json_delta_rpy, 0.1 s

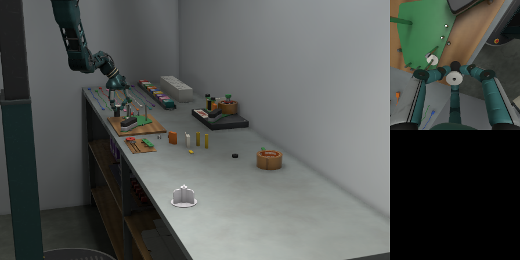R 336 374 882, -1 0 -100, -100 9 1, 22, tips 0 -19 153, 17 10 153, -17 10 153. Base. Camera -117 -2298 1526, 29 92 -27, 95 -30 0

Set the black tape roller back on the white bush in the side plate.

{"arm": {"position": {"x": 0.5, "y": 0.4, "z": 12.7}, "grip": 0.05}}
